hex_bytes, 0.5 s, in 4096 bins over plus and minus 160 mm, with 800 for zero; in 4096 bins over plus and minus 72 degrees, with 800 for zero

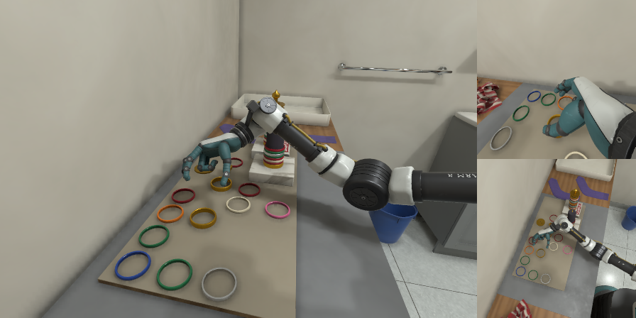R -76 310 506, -18 63 -75, -98 -10 14, 76, tips 15 1 124, 24 92 126, 6 92 125, -9 41 66, -21 39 60. Base. Camera 438, 1 45 89, 100 -2 0

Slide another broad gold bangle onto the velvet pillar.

62A7CAA6384081B7D5341800800800800800800800800800800800800800800800800800800
